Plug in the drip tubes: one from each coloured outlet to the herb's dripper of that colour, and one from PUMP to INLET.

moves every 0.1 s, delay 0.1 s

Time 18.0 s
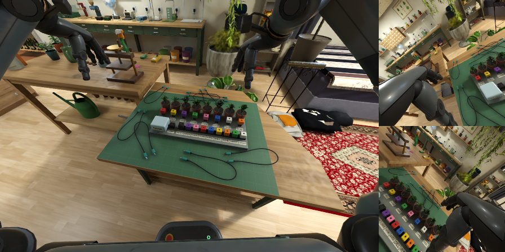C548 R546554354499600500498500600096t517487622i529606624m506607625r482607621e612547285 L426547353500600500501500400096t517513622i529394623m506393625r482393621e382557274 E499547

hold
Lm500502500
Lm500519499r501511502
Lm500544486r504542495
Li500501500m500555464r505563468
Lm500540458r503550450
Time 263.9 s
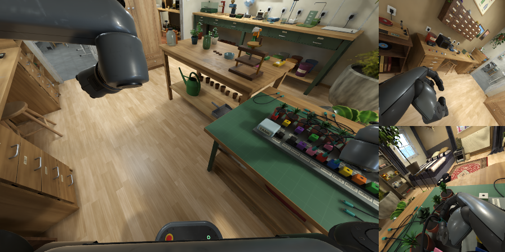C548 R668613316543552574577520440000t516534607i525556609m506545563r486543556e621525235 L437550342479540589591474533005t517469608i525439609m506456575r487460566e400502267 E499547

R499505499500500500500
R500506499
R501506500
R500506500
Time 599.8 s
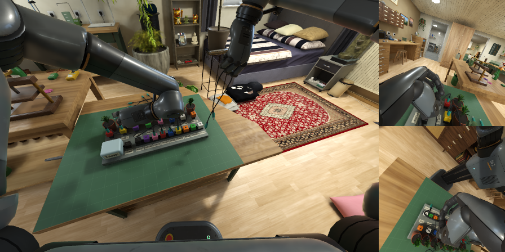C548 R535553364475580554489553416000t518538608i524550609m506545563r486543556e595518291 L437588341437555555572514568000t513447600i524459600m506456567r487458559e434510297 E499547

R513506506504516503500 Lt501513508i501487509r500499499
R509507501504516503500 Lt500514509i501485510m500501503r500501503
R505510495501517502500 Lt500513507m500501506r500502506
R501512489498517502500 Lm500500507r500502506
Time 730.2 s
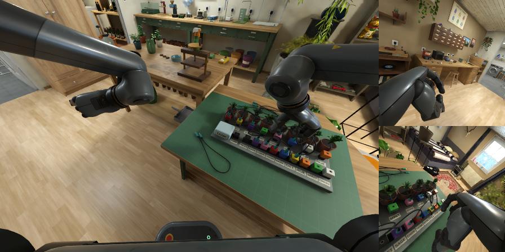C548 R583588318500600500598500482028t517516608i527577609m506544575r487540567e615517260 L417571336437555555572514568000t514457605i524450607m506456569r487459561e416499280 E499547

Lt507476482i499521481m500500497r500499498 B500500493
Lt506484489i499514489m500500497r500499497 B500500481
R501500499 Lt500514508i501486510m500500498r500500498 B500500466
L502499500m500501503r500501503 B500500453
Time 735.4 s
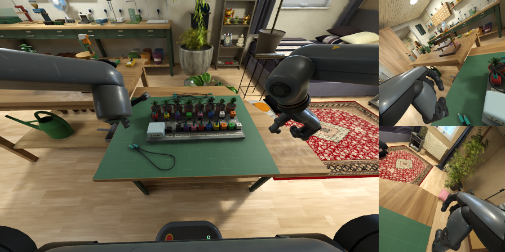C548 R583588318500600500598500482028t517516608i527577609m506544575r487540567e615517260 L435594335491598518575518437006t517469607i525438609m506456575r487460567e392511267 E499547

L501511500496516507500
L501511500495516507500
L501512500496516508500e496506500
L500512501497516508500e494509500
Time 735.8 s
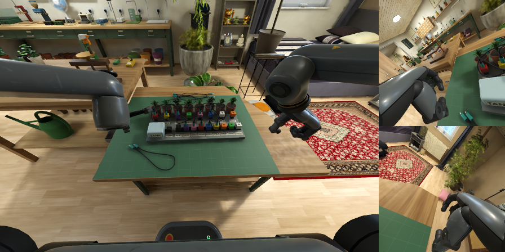C548 R583588318500600500598500482028t517516608i527577609m506544575r487540567e615517260 L436599335484598514555521419006t517469607i525438609m506456575r487460567e391513267 E499547

L499512501497515508500
L499512501496515509500
L499512500497515509500
L498513500497515509500
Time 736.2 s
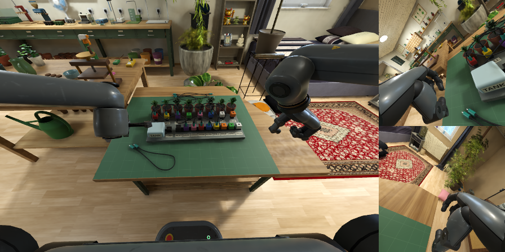C548 R583588318500600500598500482028t517516608i527577609m506544575r487540567e615517260 L435604335475596514532522408006t517469607i525438609m506456575r487460567e390515267 E499547

L497513501497515510500
L497513501498515510500e498506502
L497514500498515510500e497509502
L497514501498514511500e497507503
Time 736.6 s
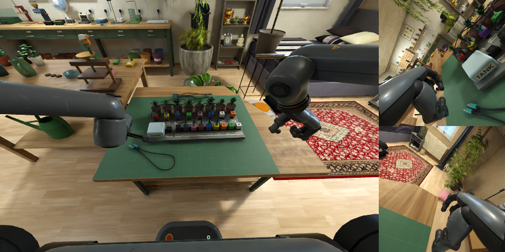C548 R583588318500600500598500482028t517516608i527577609m506544575r487540567e615517260 L433610336464592517507521403006t517469607i525438609m506456575r487460567e389517268 E499547

L496513501498514511500e499506504
L496514500498514511500e496508502
L496513500498513510500e496509501
L497511500498511509500e498506502
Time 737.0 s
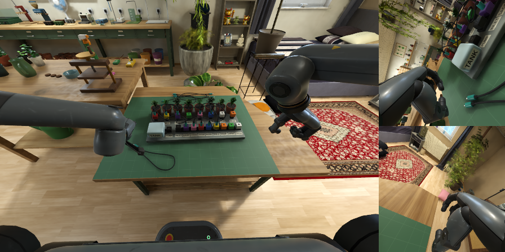C548 R583588318500600500598500482028t517516608i527577609m506544575r487540567e615517260 L431616336454585523483517403006t517469607i525438609m506456575r487460567e388520270 E499547

L498508500499508506500e500502502
L499504500500504503500e500501501
hold
hold
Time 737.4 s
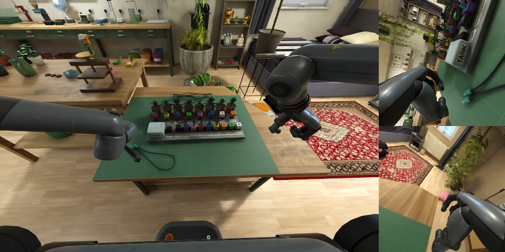C548 R583588318500600500598500482028t517516608i527577609m506544575r487540567e615517260 L431618336450583526475515404006t517469607i525438609m506456575r487460567e388521270 E499547

L491513498499506499500e488512487
L483526498499511498500e478523476
L481529501500508499500e482525483
L485526505e490522496
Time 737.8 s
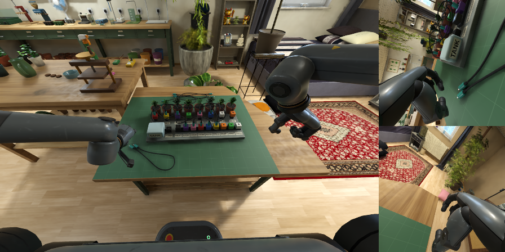C548 R584588318500600500598500482028t517516608i527577609m506544575r487540567e616517260 L426626337455584530466515407006t517469607i525438609m506456575r487460567e382529265 E499547

L493520505500501499500e491524496
L497514503e488528489
L497510501500500500500e488530486
L496509500e490529486
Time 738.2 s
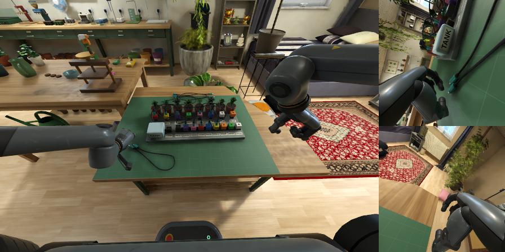C548 R583588318500600500598500482028t517516608i527577609m506544575r487540567e615517260 L423633338455584530465515407006t517469607i525438609m506456575r487460567e377540261 E499547

L498509500e491528485
L499507500e493523486
L499504499e497514492
L499502499
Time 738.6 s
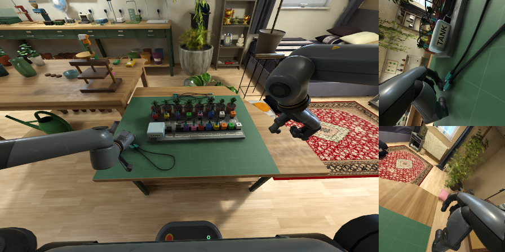C548 R583588318500600500598500482028t517516608i527577609m506544575r487540567e615517260 L423636338455584531465515408006t517469607i525438609m506456575r487460567e375549256 E499547

Lt500501500
Lt500498499i500503499m500500499r500500499
L502501498t501495499i500505498m500500497r500500497
L506500495t501494498i500507497
L511499493i500503499m500500497r500500497
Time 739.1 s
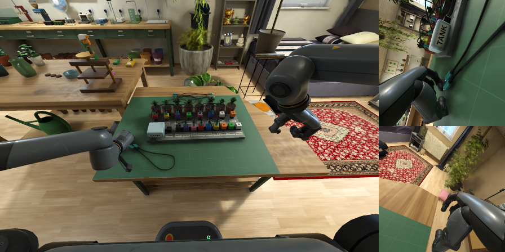C548 R583588318500600500598500482028t517516608i527577609m506544575r487540567e615517260 L423636338455584531465515408001t518466606i525442607m506456573r487460565e375549256 E499547

L515499492t499504501i500495502m500500502r500500502e498515497
Re500500500 L517499491t499505502e496532488
L511500492m500500503e497528487
L503500497t500502501i500499501
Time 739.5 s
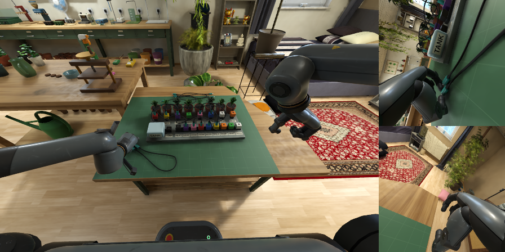C548 R583588318500600500598500482028t517516608i527577609m506544575r487540567e615517260 L430635334455584530465515408004t517468607i525439608m506456574r487460566e374559253 E499547

hold
hold
hold
Le500495503
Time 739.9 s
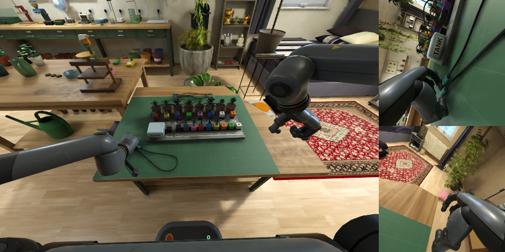C548 R583588318500600500598500482028t517516608i527577609m506544575r487540567e615517260 L430635334455584531465515408005t517469607i525439609m506456575r487460566e374559252 E499547

hold
hold
hold
hold
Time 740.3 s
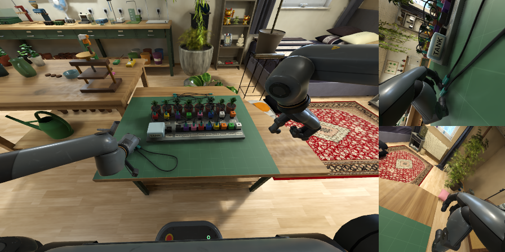C548 R583588318500600500598500482028t517516608i527577609m506544575r487540567e615517260 L430635334455584531465515408005t517469607i525439609m506456575r487460566e374558253 E499547

hold
L500500502 B498500500
L500500505 B495500500
L500500508 B492500500
L499500510i500499500 B490500500
